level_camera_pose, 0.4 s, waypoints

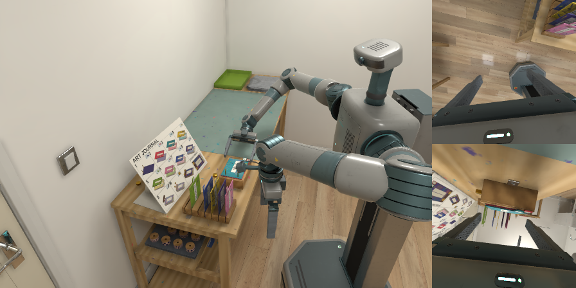R 77 923 1288, -30 30 -91, 95 4 -30, 128. L 132 724 678, 0 100 0, -1 0 100, 128. Base. Camera 1013, -2 55 84, 100 4 0
R519731572470530409595504470128 L533681419500600500499500600128 B500500500

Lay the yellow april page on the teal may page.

R515717557488557418597525503128
